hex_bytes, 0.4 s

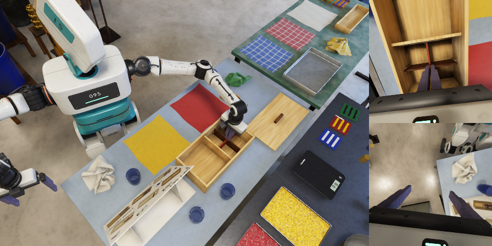R -544 967 276, 0 100 0, 91 0 42, 128. L 276 1130 642, 1 100 0, -71 1 70, 5. Base. Camera 1211, 3 84 54, 100 -4 0

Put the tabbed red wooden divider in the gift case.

80080080080080080000080480084A800800800FF3800800800
